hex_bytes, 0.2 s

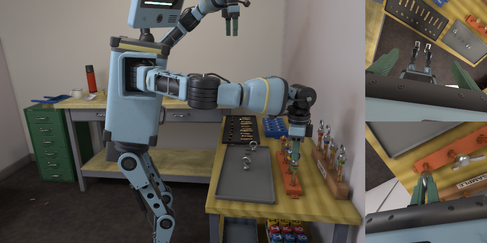R 359 422 838, -1 100 0, 42 0 91, 7. L 239 22 1392, 1 100 0, 10 0 -99, 110. Base. Camera 558, -2 31 95, 100 6 0

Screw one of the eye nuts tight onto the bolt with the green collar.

8018008008027E5D38FFF800800800800800800000800800800
